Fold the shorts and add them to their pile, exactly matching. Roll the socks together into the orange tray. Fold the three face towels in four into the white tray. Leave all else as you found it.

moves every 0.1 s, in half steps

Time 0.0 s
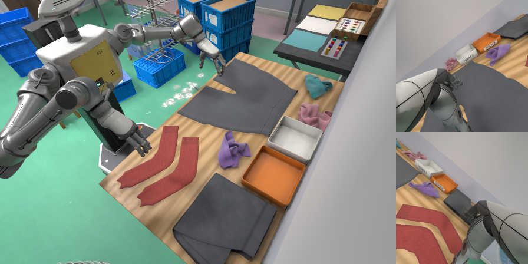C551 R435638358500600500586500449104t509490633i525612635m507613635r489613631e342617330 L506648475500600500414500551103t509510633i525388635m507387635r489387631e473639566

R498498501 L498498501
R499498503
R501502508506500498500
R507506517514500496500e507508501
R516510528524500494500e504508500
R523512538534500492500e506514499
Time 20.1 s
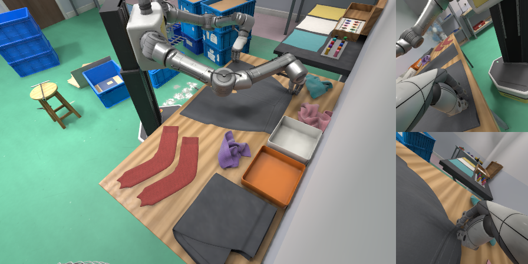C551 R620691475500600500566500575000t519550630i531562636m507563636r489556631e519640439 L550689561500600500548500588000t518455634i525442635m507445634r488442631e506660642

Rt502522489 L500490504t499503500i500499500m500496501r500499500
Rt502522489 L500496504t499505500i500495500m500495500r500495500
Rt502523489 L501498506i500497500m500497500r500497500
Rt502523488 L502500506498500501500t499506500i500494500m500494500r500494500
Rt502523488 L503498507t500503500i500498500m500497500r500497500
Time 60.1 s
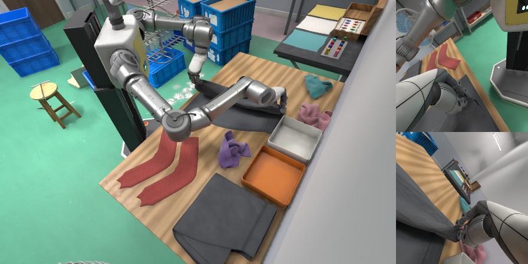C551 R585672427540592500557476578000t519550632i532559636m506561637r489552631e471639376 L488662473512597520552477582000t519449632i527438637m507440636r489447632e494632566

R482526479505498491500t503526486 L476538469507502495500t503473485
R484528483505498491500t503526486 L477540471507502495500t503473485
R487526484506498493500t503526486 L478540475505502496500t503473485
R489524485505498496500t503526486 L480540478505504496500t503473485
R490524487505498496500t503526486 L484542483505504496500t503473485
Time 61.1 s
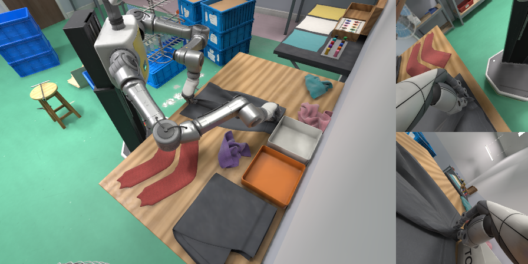C551 R580686420547588509552464577000t519550632i532559636m506561637r489552631e461647370 L481684462520593529554464576000t519449632i527438637m507440636r489447632e492639551

R494514496503498497500t503526486 L491530493503502497500t503473485
R495508498t503526486 L492520497t503473485
Rt503526486 Lt503473485
Rt503526486 L498500501499500498500t503473485
Rt503526486 Lt503473485
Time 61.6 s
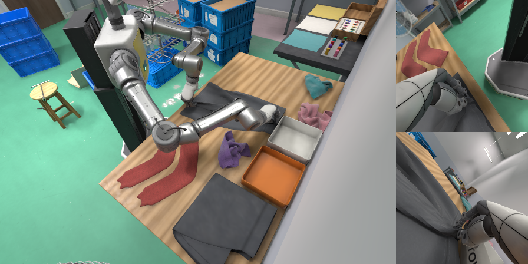C551 R580687420548587510551463577000t519550632i532559636m506561637r489552631e460648370 L480688461522593530554463575000t519449632i527438637m507440636r489447632e491641549

Rt503526486 Lt503473485
Rt503526486 Lt503473485
Rt503526486 Lt503473485
Rt503526486 L494498501t503473485
R496498502t503526486 L491498500t503473485
R496498500t503526486 L490500498t503473485
Rt503526486 L490500498t503473485
R497498499t503526486 L488500498t503473485
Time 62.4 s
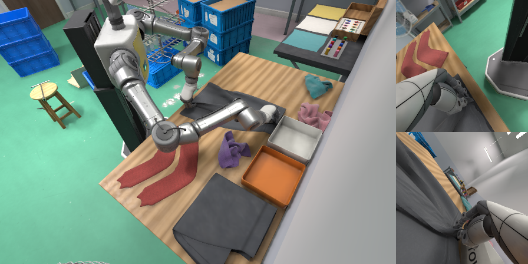C551 R580687419548587510551463577000t519550631i532559636m506561637r489552631e460648370 L479688460522593530554463575000t519449632i527438637m507440636r489447632e491641548

R497498499t503526486 L488498498t503473485
Rt503526486 Lt503473485
Rt503526486 Lt503473485
Rt503526486 Lt503473485
Rt503526486 Lt503473485
Rt503525486 Lt503474486
Rt502519491i490484493m500489494r500502500 Lt502481490i495519492m499510495r500499500
Rt499504499i492492497m500495497r500506500 Lt500496498i496510496m499504497r500495500
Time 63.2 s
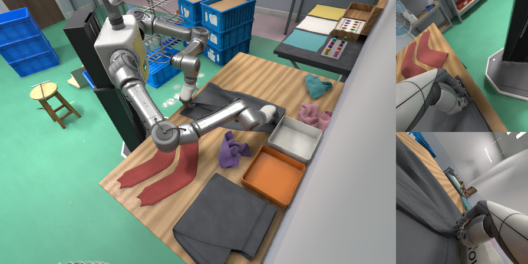C551 R580688419548587510551463577000t519550631i531560636m506561637r489552631e460648370 L478688460522593530554463575000t519449632i528438637m507440636r489447632e491641548

Rt498492502i494499498m501499498r500508500 Lt498509502i497503499m500499499r500492500
Rt498489503i496499499m501500499r500507500 Lt498511503i497501499
Rt498490502i496498498m501499498 Lt498511502m501498499
Rt499493501i497499499m500501499r500503500 Lt499507501i500500499
Rt499494500i498501499m500502499r500503500 Li500498500m500497500r500497499
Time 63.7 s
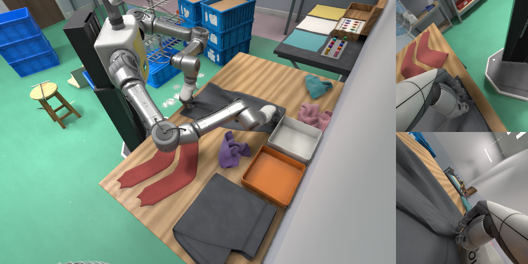C551 R580688419548587510551463577007t516538634i524561635m507561635r489561631e460648370 L477688460522593530554463575006t516462635i524439635m507439635r489439632e491641548

Rt499497501i499502500m500502501 Lt500500499m500498501r500498499
Rt500499500i500505500m500503501r500504500 Lt500501499i500496500m500497500r500496500
Rt500501500i501503501 Lt500501500m500498500
Rr500502500
Ri501501501m500502500r500501500 Lt500502500i500498500m500498500r500498500
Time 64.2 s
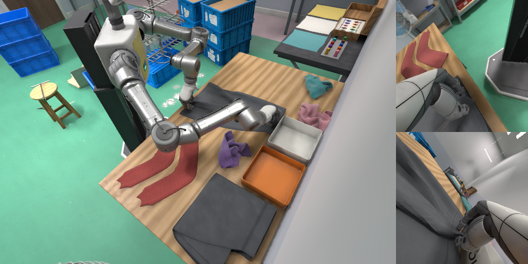C551 R580688419548587510551463577013t516536635i524565636m507565636r489566631e460648370 L477688460522593530554463575012t516464634i525435635m507435635r489434631e491641548

R496496502t500498500i501502500m500503500r500502500 Lt500502500i500498500m500497500r500498500
Li500498500r500498500
hold
Lt500502500i500498500m500499500r500498500
R498496501t500498500i500502500m500502500r500502500 L498496501t500503500i500498500m500498500r500498500
Li500498500r500498500
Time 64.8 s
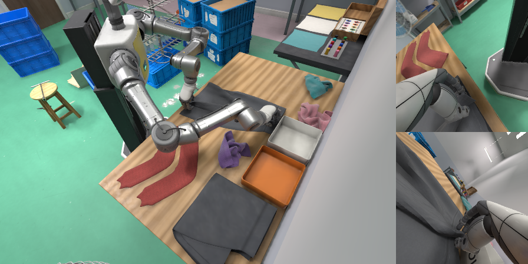C551 R580687419548587510551463577020t516533635i525568635m507568636r489569631e460648370 L477688460522593530554463575020t516467634i525431635m507431635r489431631e491641548

Rr500502500
hold
hold
Lt500502500i500498500m500498500r500498500
Rt500498500i500503500m500502500r500502500
R496496502
L496498502
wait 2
R499496503 L498498501t500501500i500498500m500498500r500499500
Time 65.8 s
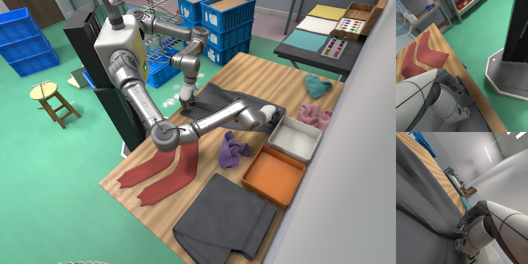C551 R579687419548587510551463577026t515530635i525572636m507571636r489572631e460648370 L477688460522593530554463575025t515470634i525429635m507429635r489428632e491641548

Rt500497500i500502500m500503500r500502500 L498496501t500502500r500498500
R496494502t500500499i500499500m499500500r501500500 L497494499
R496492500t500497500i500503500m500503500r500503500 L497494497t499504500i500497500m500497500r500496500
R496490500t500499500i499500500m500500499r500501500 L494492496t500502500i500499500m500499500r500499500
R496488500t499496500i500504500m500504500r500504500 L494490496t499504500i500496500m500496500r500496500
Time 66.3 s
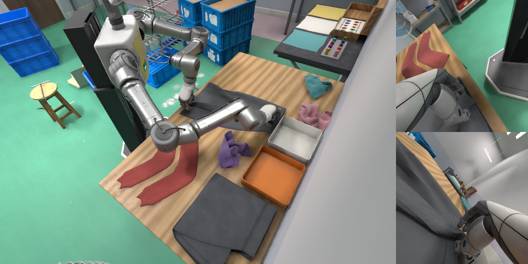C551 R579686418548587510551463577030t515528634i525574636m507573635r489575631e459647369 L477687459522593530554463575032t515474634i525425635m507425635r489424632e491640547

R494486501t500499500i500501500m500501500r500501500 L496488495t500501500i500499500m500499500r500499500
R493484499t499497500i500504500m500504500r500503500 L497486497t499504500i500496500m499496500r500496500
R493484499t500499500i500501500m500501500r500501500 L497484497t500501500i500499500m499499500r500499500
R492482497t499496500i500504500m500504500r500504500 L497482497t499504500i500496500m500496500r500496500
R492480497t500499500i500500499m500501500r500501500 L497482499t500501500i500499500m500499500r500499500
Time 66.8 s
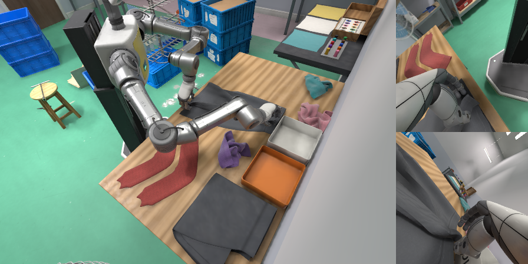C551 R578683417548587510551463577038t514524634i525578636m506578635r489579631e458645368 L476683457522593530554463575040t514478634i525421635m506421635r489420632e491638545

R489474496499500503500t499496500i500503500m500503500r500503500 L501476502498498501500t499504500i500496500m500496500r500496500
R485466496497502508500t500499500i500501500m500501500r499500500 L505468502493496505500t500501500i500499500m500499500r500499500
R477454492493502514500t499496500i500504500m500504500r500504500 L511456504488492507500t499504500i500496500m500496500r500496500
R470446491491502519500t500499500i500501500m500501500r500501500 L516446506484490509500t500501500i500499500m500499500r500499500
R463442490491502524500t499497500i500504500m500503500r500504500e505440491 L520440507482488510500t499504500i500496500m500496500r500496500
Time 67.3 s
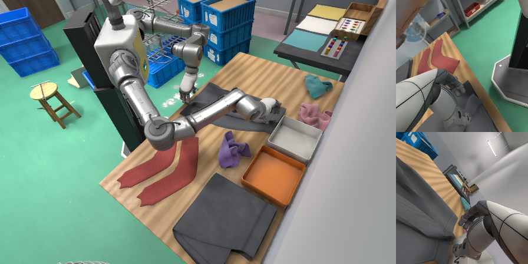C551 R574674415540591506555471578045t514521634i525581635m507581635r489582631e457637366 L479674458516596524552471580047t513481634i525417635m506417635r489416632e492636549

R460440489491504526500t500499500i500501500m500501500r500501500 L525440507481486511500t500501500i500499500m500499500r500499500
R460444487493504525500t499496500i500504500m500504500r500504500 L526446509483484512500t499504500i500497500m500497500r500497500
R460450487496504521500t500499500i500501500m500501500r500501500 L524452511487484510500t500501500i500499500m500499500r500499500
R458458488499506518500t499497500i500503500m500503500r500503500 L525460513490484507500t500503500i500498500m500498500r500498500
R455466487500508515500t500499500i500501500m500501500r500501500 L526466515491482504500t500501500i500499500m500499500r500499500
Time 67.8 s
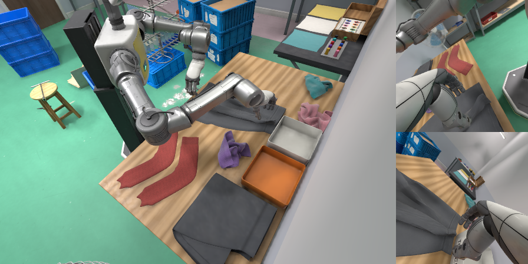C551 R562661411520598500563487576052t513517634i525585635m507585635r489585631e455624363 L486661459505599511541488591054t513484634i525414635m506414635r489413632e494635557

R450468485501508513500t500497500i500503500m500503500r500503500 L532470523493480503500t500502500i500498500m500498500r500498500
R445470484502510510500t500499500i500501500m500501500r500501500 L537472530494478502500i500499500m500499500r500499500
R443470485502512510500t500498500i500502500m500502500r500502500 L541472535494476502500i500499500
R441472484501514513500m500501500r500501500 L544474537494474501500i500499500m500499500r500499500
R441474484501514513500t500498500 L546476541494474501500
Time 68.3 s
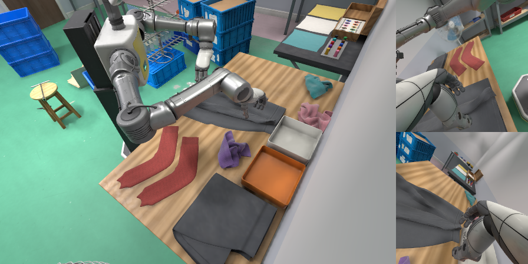C551 R547654406510599499572493569056t513515634i525587635m507587635r488588631e444614358 L496654467501600506520494598057t513486634i525413635m506412635r489412632e494635567

R441476484502514510500 L547476543494474501500t500501500
R443476483501514508500i500501500m500501500r500501500 L543478540496476500500
R443478485501514508500 L541478539496478500500
R449480487501512508500 L537482536496478500500
R456484489501510508500t500499500i500501500m500501500r500501500 L534484533496480500500t500501500i500499500m500499500r500499500
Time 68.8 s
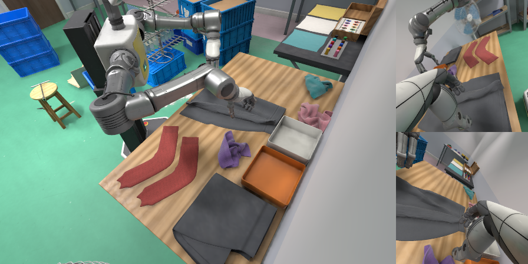C551 R533649402504600500580497560058t513514634i525588635m507588635r488588631e431599356 L508649477499600502499498600058t513486634i525412635m506412635r489411632e493634578

R464486492501508506500 L527486527497484499500
R471488493501506506500 L521488524497488499500
R481492497500504504500 L510494513
L502498506
R498498501
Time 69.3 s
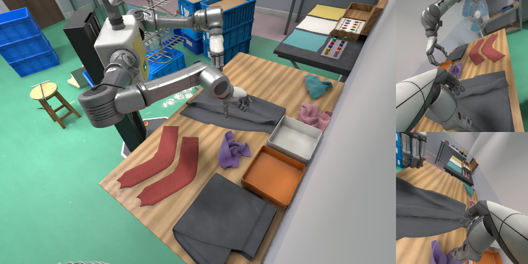C551 R528647401500600500583500556059t512513634i525589635m507589635r488589631e425592357 L512647480500600500493500600059t512487634i525412635m506411635r489411632e492634582

hold
hold
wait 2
R500498504 L498498505500498500500 B500500499
R501498506 L499498507 B500501497
R504498509500498500500 L500498509500498500500 B501501495
